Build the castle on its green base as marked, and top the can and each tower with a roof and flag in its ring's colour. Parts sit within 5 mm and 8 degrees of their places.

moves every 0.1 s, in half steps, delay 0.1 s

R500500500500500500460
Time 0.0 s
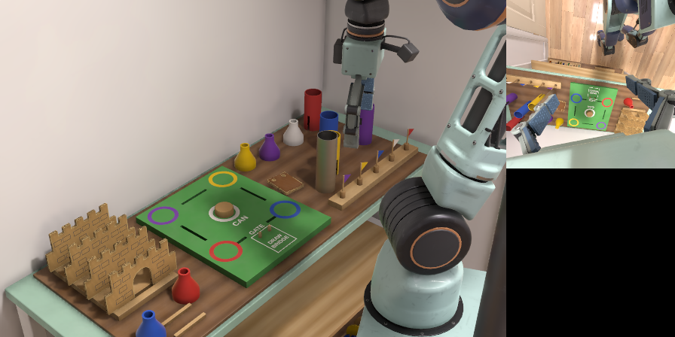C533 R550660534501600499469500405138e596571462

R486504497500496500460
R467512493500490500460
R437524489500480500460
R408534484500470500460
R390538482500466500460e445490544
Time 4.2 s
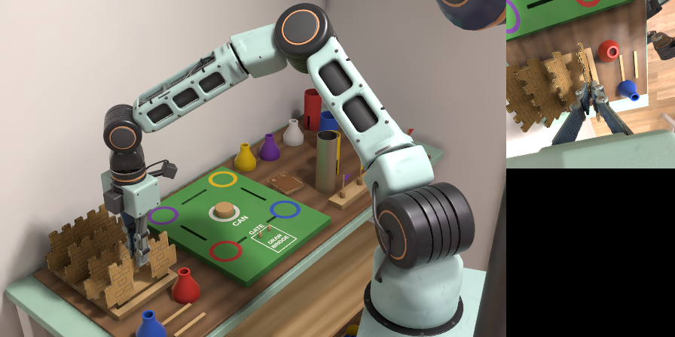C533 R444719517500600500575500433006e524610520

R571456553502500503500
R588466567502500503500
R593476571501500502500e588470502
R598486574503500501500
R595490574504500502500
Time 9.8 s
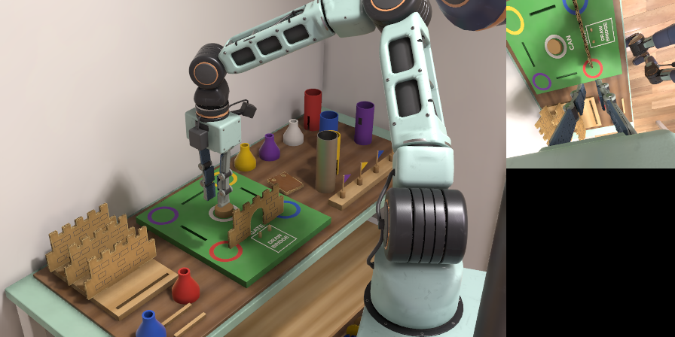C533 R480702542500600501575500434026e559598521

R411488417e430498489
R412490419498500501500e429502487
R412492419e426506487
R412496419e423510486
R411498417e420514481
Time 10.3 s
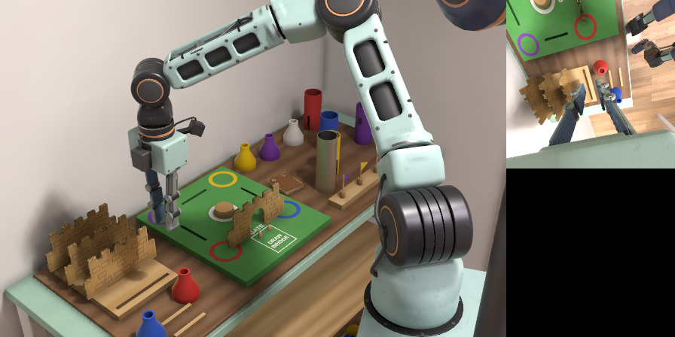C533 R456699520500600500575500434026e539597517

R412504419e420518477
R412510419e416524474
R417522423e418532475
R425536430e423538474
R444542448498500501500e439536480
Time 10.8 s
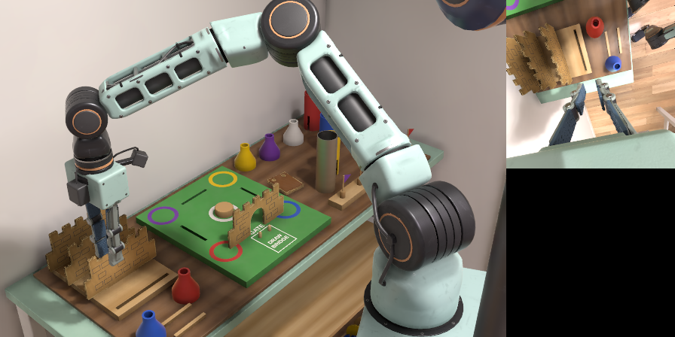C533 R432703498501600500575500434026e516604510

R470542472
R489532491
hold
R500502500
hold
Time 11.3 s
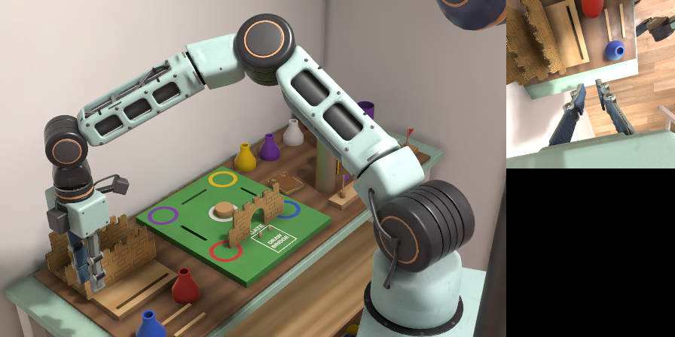C533 R426711492500600500575500434026e507610508

hold
B500498500
B501494500
B502487500
B502480500
B503474500
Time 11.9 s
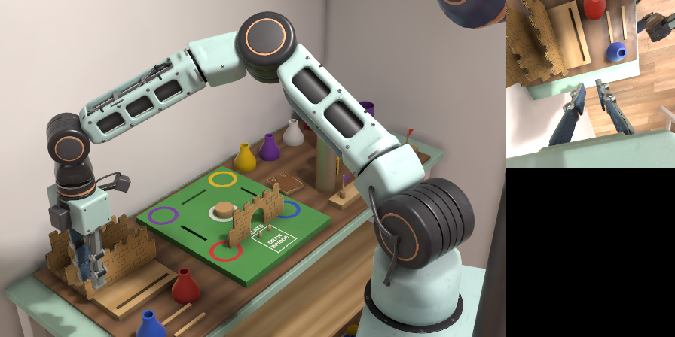C533 R427710495500600500575500434026e507610510

B504471500
B504468499
B504467499
B504466500
B504468500
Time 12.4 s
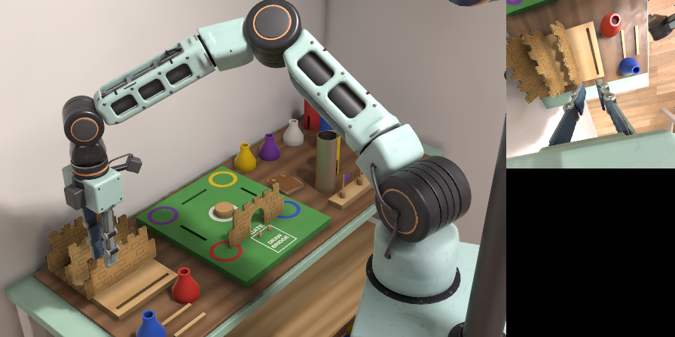C533 R430710511500600500575500433026e511610527

B504471500
B503476500
B502482500
B501488500
hold
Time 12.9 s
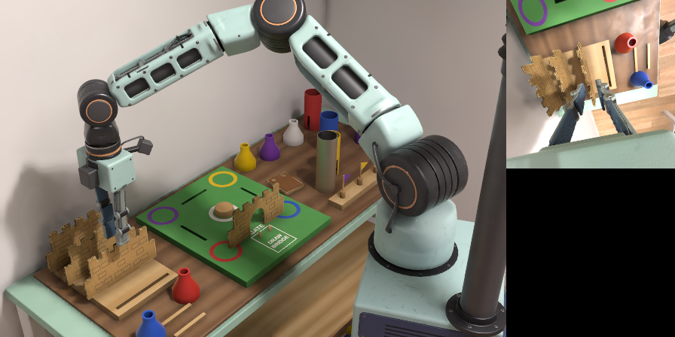C533 R433710526500600500575500433026e514610541

hold
hold
hold
hold
R497514502
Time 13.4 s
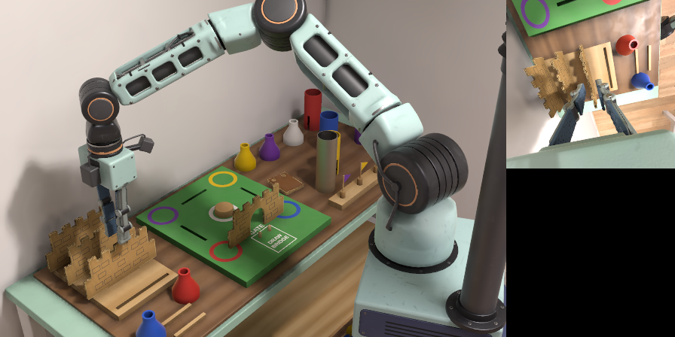C533 R433710527500600500575500434026e514610542

R495530503502500499500
R495546503
R497550499e491540518
R500542500e496538519
R500528500500502500481
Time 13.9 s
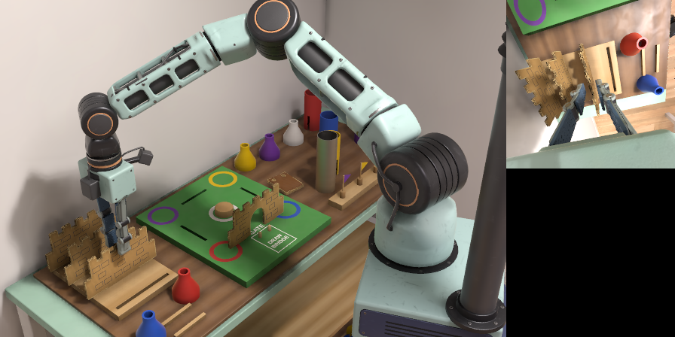C533 R432718527501600501575500434026e511616544

R500512500
R500504500
hold
hold
hold
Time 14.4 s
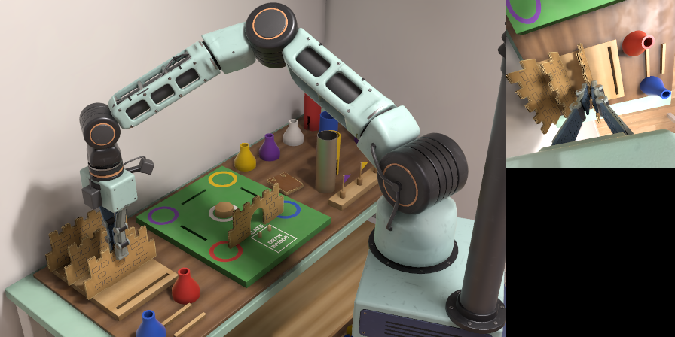C533 R432723527501600501574500433006e510619545

R500498500
R500486500500500500497
R501470502
R507450507500504500500
R518432517498510501500
R536422536498522501500
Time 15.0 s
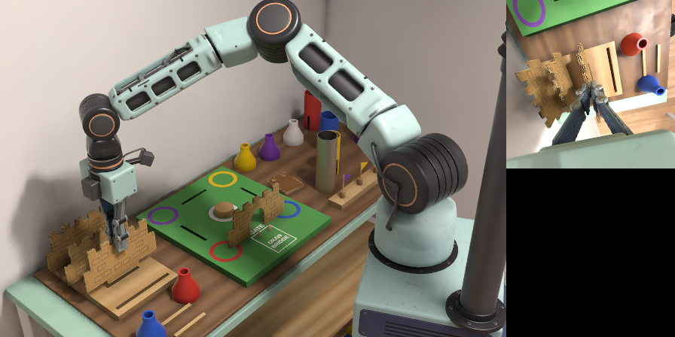C533 R433717528501600501573500432005e513616545

R552420557498534501500
R564424568498542501500
R570434573496546501500
R574444578496548501500
R576454582497550499500e577456500
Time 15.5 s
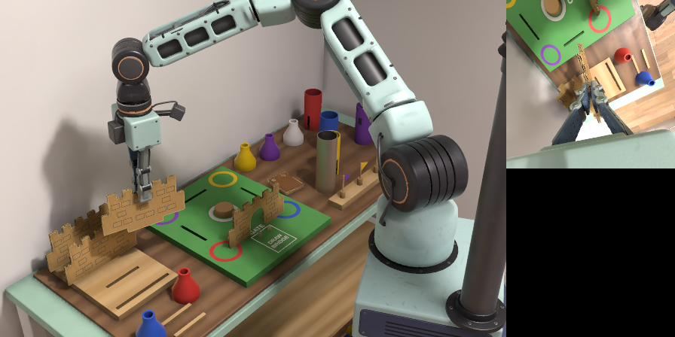C533 R445698541498600500552500415005e532601548

R579464582496550498500e572462496
R583474584496552498500
R584484586494554499500
R583488589496556501500
R584496591497554499500
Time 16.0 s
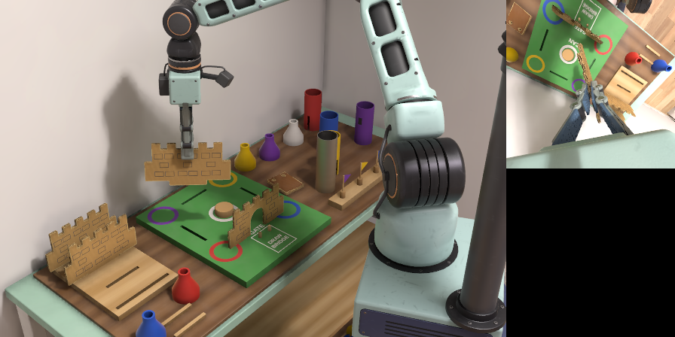C533 R469687565497600496501496400005e553592548

R583506589496554498500
R581520586494554499500e538504506
R580534584494552499500
R571554575496546498500
R562576564498538497500
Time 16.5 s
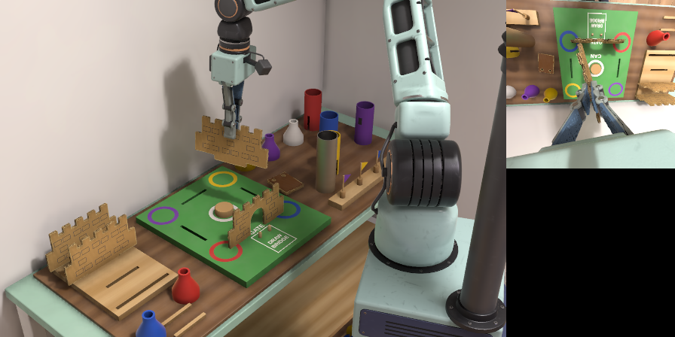C533 R491690589494600494452492413005e566592550

R540594543499526498500
R524596525500516500500e514552539
R509578511e509546532
R502554503
R499526498
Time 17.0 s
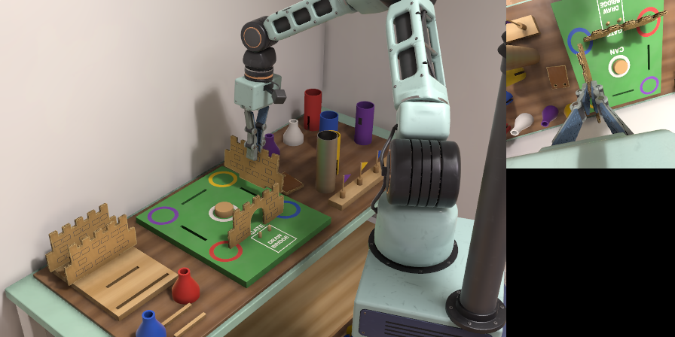C533 R502713600494600493433491426005e570604559

hold
hold
hold
hold
R499504498500502500500
R499510496
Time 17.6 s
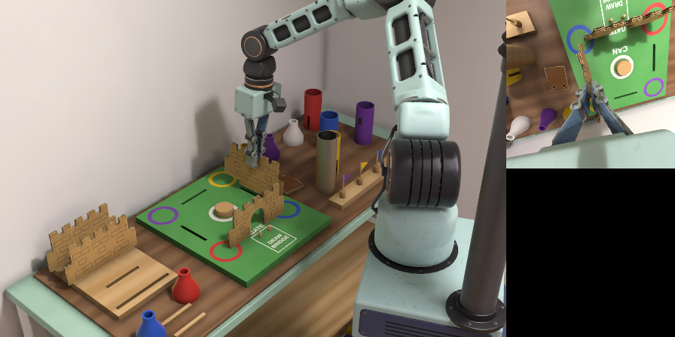C533 R502716600494600494434491426005e570605560

R499512496501500497500
R499510498
R497510499e504510507
R501508502e511514509
R505504504e514512507
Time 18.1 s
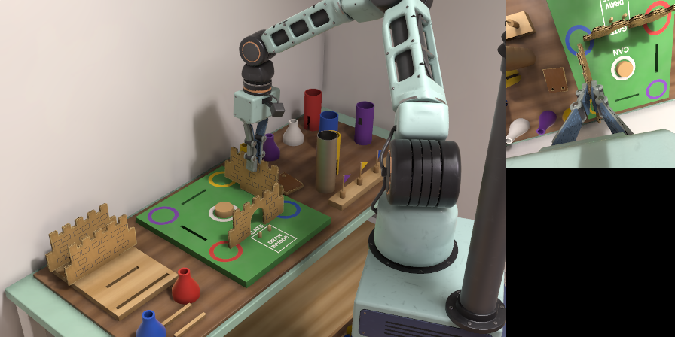C533 R501719599495600494433492426005e569607561

R504502507
R503502505
R502502503
R501502502503500498500
R500504500507500496500
